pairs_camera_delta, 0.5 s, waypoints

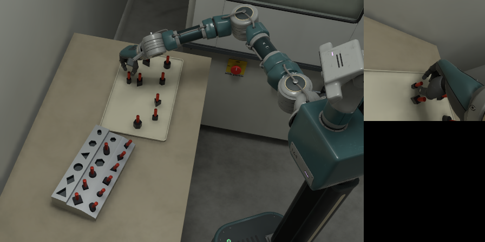R -204 -195 1827, -10 60 79, -76 -56 33, 11, tips 15 28 125, 15 66 126, 7 43 74, -10 40 66, -21 39 60. Base. Camera 2213, 10 -61 -79

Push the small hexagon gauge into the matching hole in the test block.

position x=-2 y=+12 z=+16 grip=-1 thumb thumb_x=+0 thumb_y=+0 thumb_z=+0 index index_x=+0 index_y=+0 index_z=+0 middle middle_x=+0 middle_y=+0 middle_z=+0 ring ring_x=+0 ring_y=+0 ring_z=+0 little little_x=+0 little_y=+0 little_z=+0 | base forward=+0 left=+0 turn_left=+0.0
